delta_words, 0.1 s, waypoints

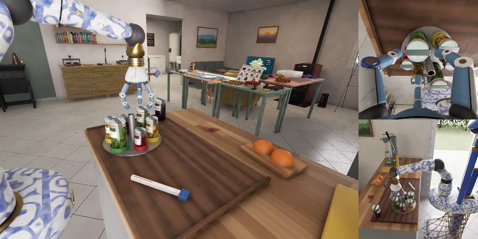R -158 220 691, 0 100 0, 11 0 -99, 77, tips 0 -46 146, 40 23 147, -40 23 146. Base. Camera 366, 1 38 93, 100 -3 0

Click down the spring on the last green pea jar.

R left 3 down 1 near 2 tipaway 0 open 1i500500500m500500500 B501500500
